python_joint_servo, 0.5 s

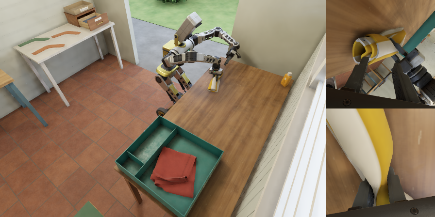R joints 122 9 -124 94 -62 61 154, 446 -14 31, 10 1 -99, -99 -10 -10, 20. L joints 97 68 -102 96 -26 63 32, 444 194 96, 1 -89 -47, 40 -42 81, 40. Torso joints 233. Base. Camera 944 -1368 1180, -44 51 -74, 79 61 -5
right.servo_j([2.136, 0.153, -2.169, 1.639, -1.085, 1.067, 2.694])
right.gripper.move(0.020)
left.servo_j([1.700, 1.189, -1.781, 1.670, -0.457, 1.102, 0.558])
left.gripper.move(0.040)
torso.move(0.233)
base.move(0.000, 0.000, 0.000)

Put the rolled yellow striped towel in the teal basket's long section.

right.servo_j([2.138, 0.154, -2.169, 1.640, -1.085, 1.066, 2.695])
right.gripper.move(0.014)
left.servo_j([1.699, 1.206, -1.766, 1.664, -0.469, 1.122, 0.503])
